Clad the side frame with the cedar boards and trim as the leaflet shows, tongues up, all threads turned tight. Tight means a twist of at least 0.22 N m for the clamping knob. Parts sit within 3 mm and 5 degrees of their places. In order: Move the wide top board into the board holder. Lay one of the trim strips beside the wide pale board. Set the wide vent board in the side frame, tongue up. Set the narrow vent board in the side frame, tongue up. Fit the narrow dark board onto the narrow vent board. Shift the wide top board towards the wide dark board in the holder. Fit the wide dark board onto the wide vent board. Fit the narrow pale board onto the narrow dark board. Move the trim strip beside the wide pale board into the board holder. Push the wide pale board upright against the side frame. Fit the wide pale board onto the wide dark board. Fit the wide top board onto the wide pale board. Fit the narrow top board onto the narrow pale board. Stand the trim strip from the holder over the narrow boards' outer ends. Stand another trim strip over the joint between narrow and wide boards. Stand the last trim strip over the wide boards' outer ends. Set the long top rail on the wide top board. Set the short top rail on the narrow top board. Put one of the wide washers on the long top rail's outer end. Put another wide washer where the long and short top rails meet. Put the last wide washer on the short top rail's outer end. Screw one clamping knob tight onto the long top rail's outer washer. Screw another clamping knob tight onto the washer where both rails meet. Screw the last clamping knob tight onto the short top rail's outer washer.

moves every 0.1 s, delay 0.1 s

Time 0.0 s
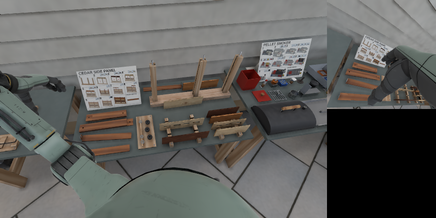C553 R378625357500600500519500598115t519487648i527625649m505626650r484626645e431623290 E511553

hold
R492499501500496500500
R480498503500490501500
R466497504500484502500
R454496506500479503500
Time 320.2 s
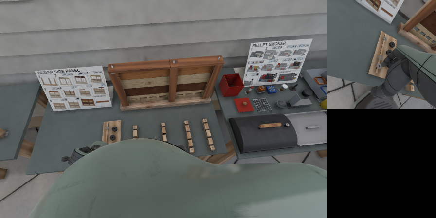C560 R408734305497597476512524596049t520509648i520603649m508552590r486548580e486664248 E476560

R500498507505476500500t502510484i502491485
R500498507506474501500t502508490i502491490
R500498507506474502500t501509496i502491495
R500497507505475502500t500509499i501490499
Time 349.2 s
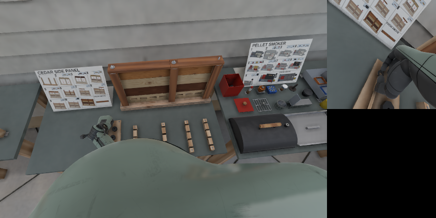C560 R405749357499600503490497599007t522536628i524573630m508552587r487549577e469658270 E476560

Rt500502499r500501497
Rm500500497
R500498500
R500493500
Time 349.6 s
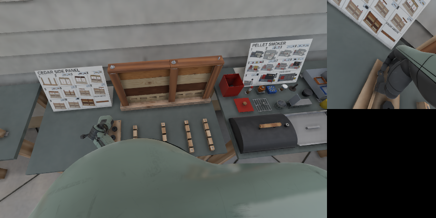C560 R405749357498600503490497599007t522537629i524573631m508552583r487549573e469658269 E476560

R502486500
R505478501
R513470503
R525464507
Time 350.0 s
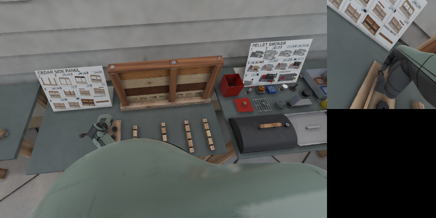C560 R406743357498600503490497599007t522537628i524573631m508552582r487550573e472660267 E476560

R536465509
R542468510
R545471511t501503499i501496498m500501499r500500499
R546473511t501504499
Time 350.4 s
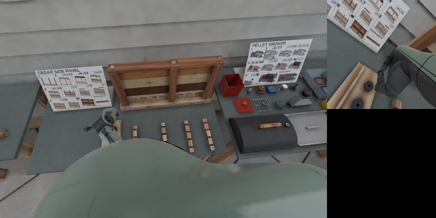C560 R422726361497600503490497599007t522537628i524573631m508552582r487550573e483663260 E476560

R546472511m500501498r500501498
R545471511m500500498r500501498
R544471511m500500498r500501498
R544471511500500499500m500500498
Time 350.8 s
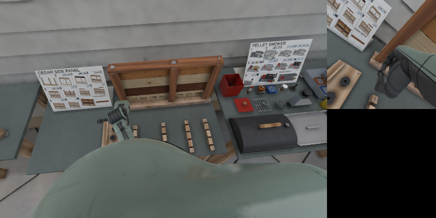C560 R439715365497600503490497599007t522537629i524573631m508553580r487550571e488664257 E476560

R544470511
R544470511
R544471511
R544471511
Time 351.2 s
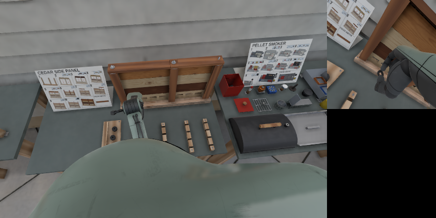C560 R461701370497600503490497599007t522537629i524573631m508553578r487551570e491664258 E476560

R544471512
R544471512
R544472511
R544471511
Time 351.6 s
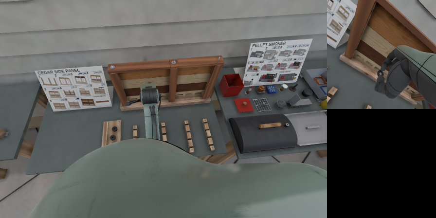C560 R478689374497600503490497599007t522537629i524573631m508553578r487551570e493663263 E476560

R544471511
R544470511
R543470510
R543470510
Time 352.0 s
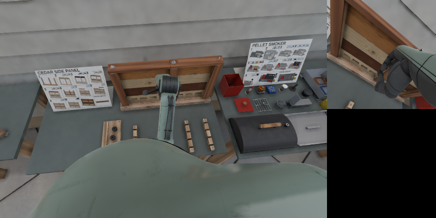C560 R500675379498600503490497599007t522537629i524573631m508553578r487551570e499660275 E476560

R544470512
R544471513
R544473515
R544474517
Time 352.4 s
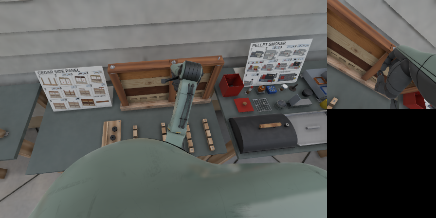C560 R520662385498600503490497599007t522537629i524573631m508553578r487551570e509654288 E476560

R544475519
R543477521
R543478524
R542479525
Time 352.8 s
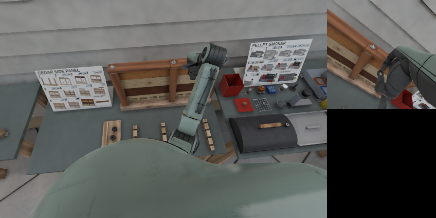C560 R537652392498600503490497599007t522537629i524573631m508553578r487551570e518647297 E476560

R542479526
R542478527
R540478528
R540480529
